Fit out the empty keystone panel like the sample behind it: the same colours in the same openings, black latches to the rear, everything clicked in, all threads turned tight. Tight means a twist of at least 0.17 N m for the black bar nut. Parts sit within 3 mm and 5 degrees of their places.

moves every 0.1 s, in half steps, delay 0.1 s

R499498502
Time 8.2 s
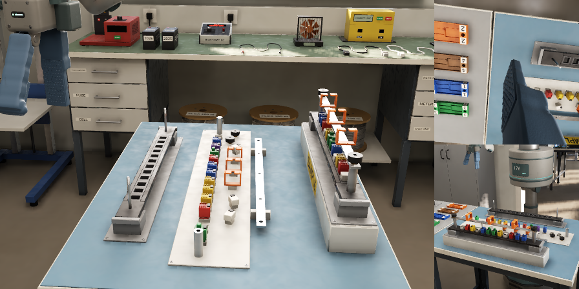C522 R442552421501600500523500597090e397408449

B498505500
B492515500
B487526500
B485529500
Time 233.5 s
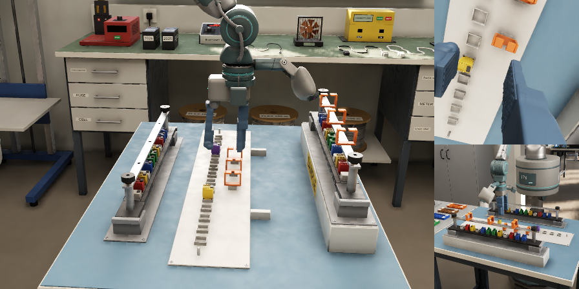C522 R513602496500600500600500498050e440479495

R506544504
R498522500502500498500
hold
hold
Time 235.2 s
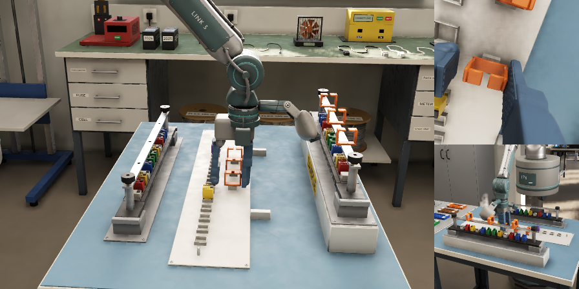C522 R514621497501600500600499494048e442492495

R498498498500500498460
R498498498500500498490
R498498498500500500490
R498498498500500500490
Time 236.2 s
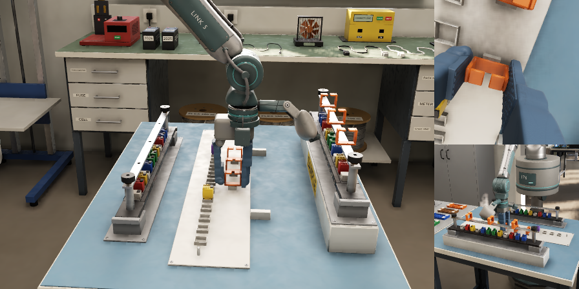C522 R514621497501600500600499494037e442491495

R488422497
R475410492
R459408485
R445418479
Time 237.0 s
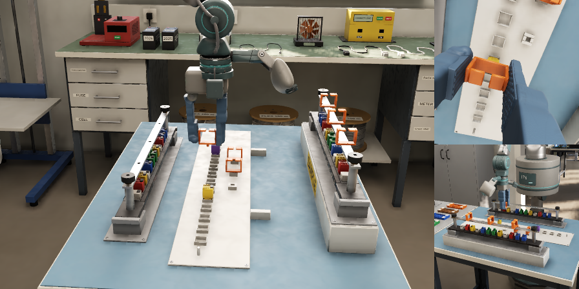C522 R495593491502600500600498494037e429455491

R401494464
R404500466
R412506470
R424512475
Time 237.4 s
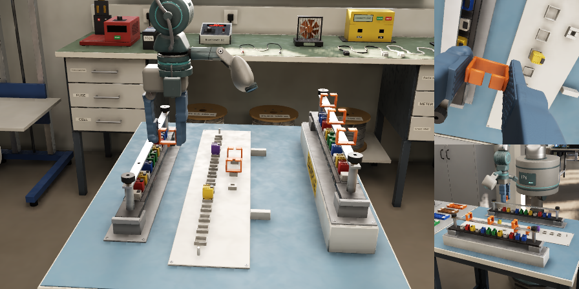C522 R475592483502600500600498494037e423446486

R445518481
R467520490500498502500
R486514497
R494504498
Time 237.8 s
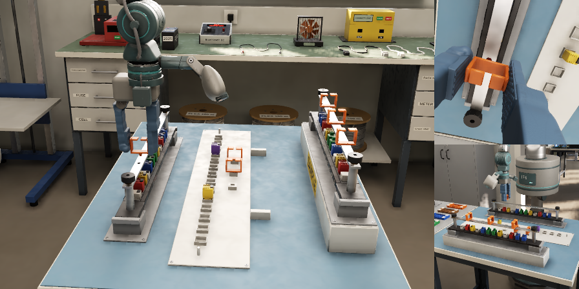C522 R465597480501600500600499495037e423446484

hold
hold
hold
hold
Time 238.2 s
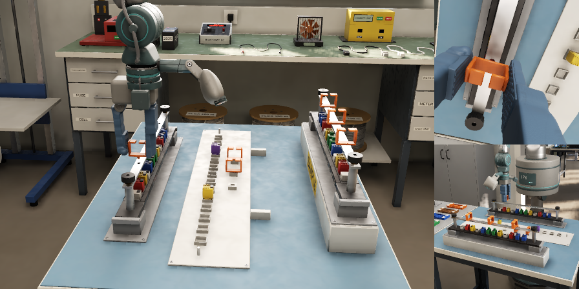C522 R465597480501600500600499495037e423446484

R500502500
R500508500
R498510500
R498510500
R498508500
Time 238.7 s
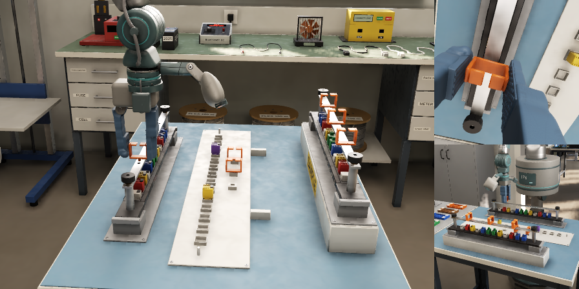C522 R465599480501600500600499495037e425448484

R498504500
R498502500
hold
hold
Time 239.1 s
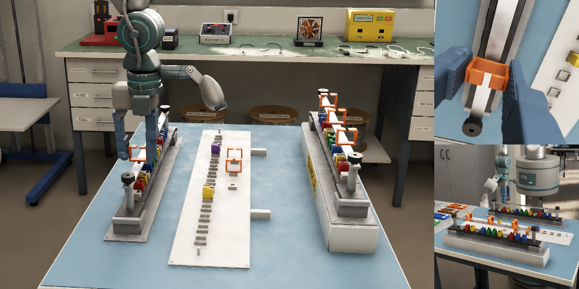C522 R465600479501600500600499495037e425449484

hold
R498504500
R498512500
R498516500
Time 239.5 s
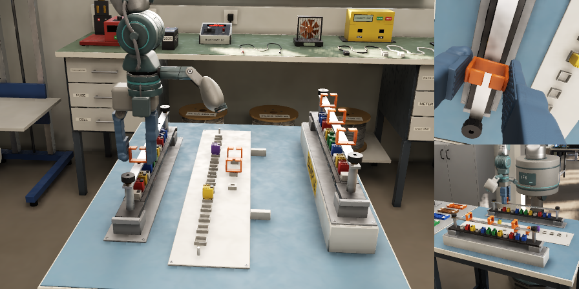C522 R465600479501600500600499495037e426449484

R498520500
R498522500
R500522502
hold
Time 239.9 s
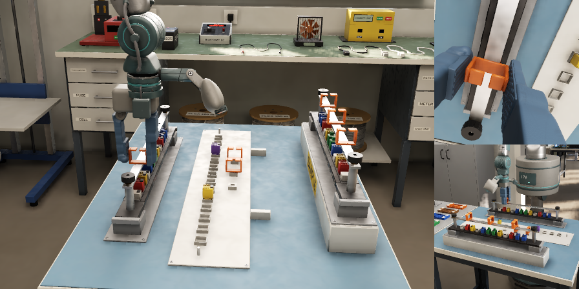C522 R465601479500600500600500495037e426450483

hold
R500512502
R498502500
R500496500
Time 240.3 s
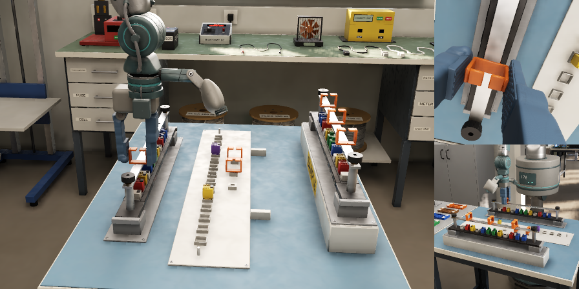C522 R465601479500600500600500495037e426450483

R500494500500500498512
hold
R500496502
hold
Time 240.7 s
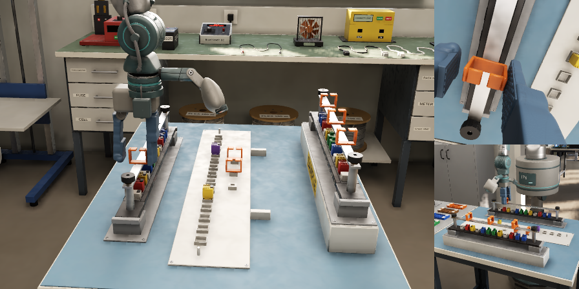C522 R466601480501600500600499495049e425449484

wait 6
R496498498
hold
hold
hold
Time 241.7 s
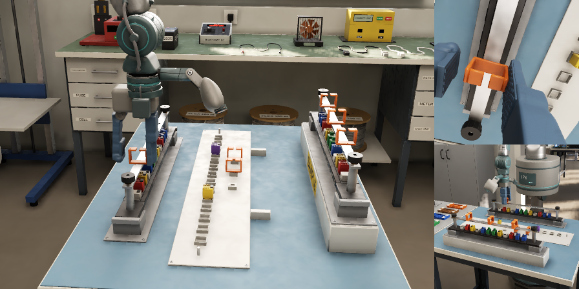C522 R465601479501600500600499495049e425449484

R500496500
R502490500
R500472500
R502452502
R521438515
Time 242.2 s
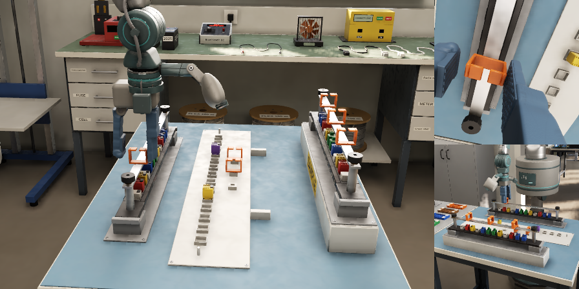C522 R466594480501600500600499495049e423446484

R544438532
R566456547
R579478556
R583492560
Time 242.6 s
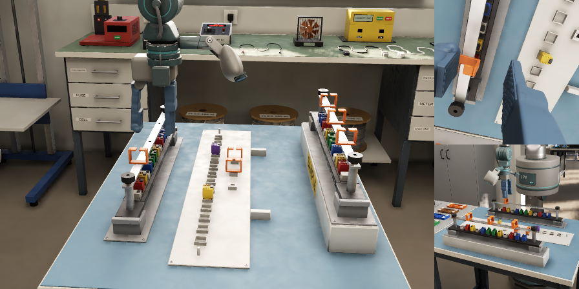C522 R481586490501600500600499495049e423445490

R585494560
R583496558
R583500558
R583510558
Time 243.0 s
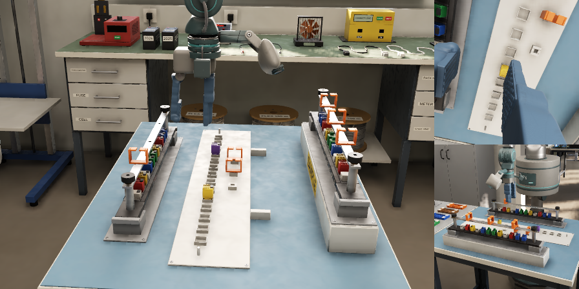C522 R497586502500600500600500495049e429454498

R579524554
R568548547
R554568538
R535580524
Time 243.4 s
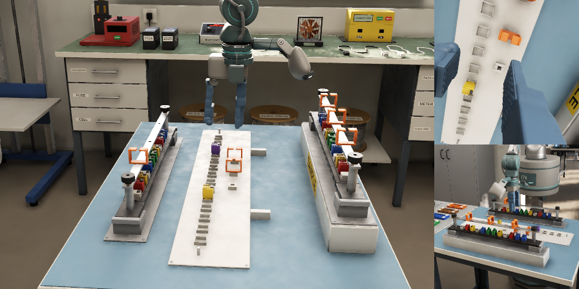C522 R512596512500600500600500495049e437473504

R519578513
R506564504
R500544500
R498522498
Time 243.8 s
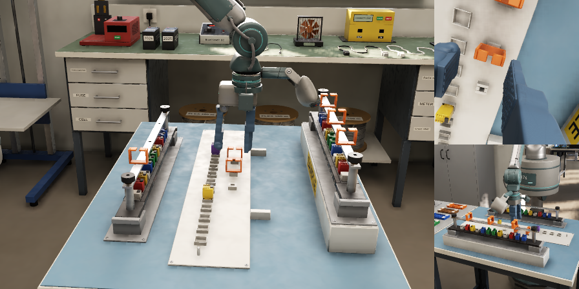C522 R515610514500600500600500495049e441486505

hold
hold
hold
hold
hold
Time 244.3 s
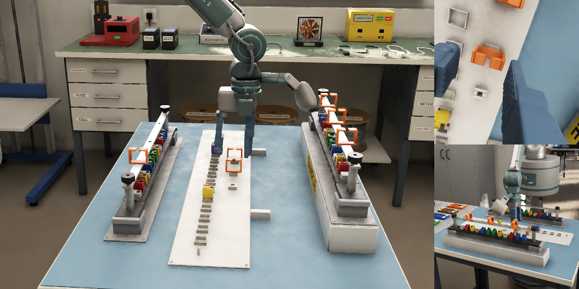C522 R515611514501600500600499495049e441486505

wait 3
R496522498500502500500
R494544498
R494546498
R496530500
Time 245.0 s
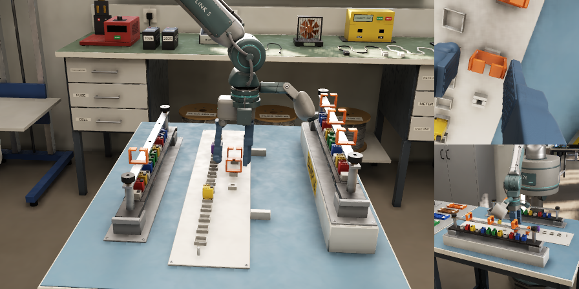C522 R515618514501600500600499494049e442492505

R494516500
R494506498
R496500498
hold
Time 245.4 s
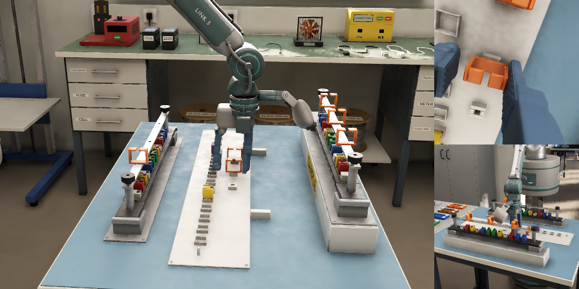C522 R514621514501600500600499494049e442494505

R496496498500500500460
R496496498500500500460
R498496498500500500460
R498496500500500500463
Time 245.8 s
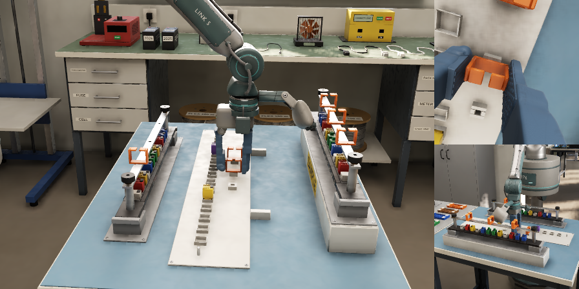C522 R514621514501600500600499494037e442494505

hold
hold
hold
R496472498
R492442498
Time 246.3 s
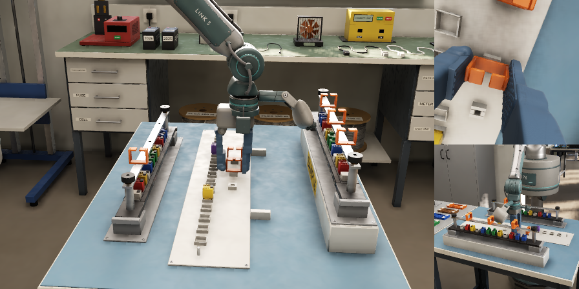C522 R514621515501600500600499494037e442492505

R482412497
R468402496
R447402493
R427416492
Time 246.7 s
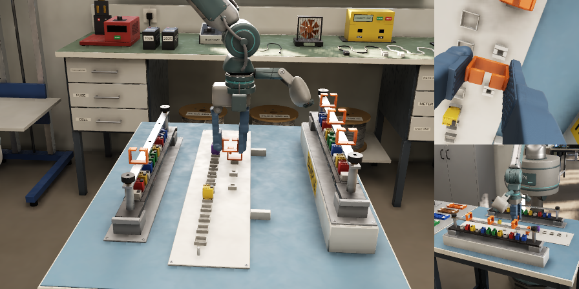C522 R508601514502600500600498494037e437472505

R409438490
R397460488
R389480487
R387494489
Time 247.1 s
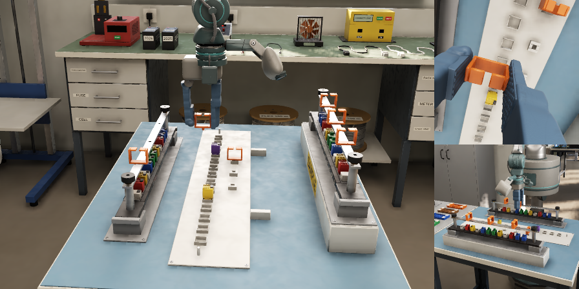C522 R488591512502600500600498494037e427452504

R393504489
R405510490
R431518492
R458524495
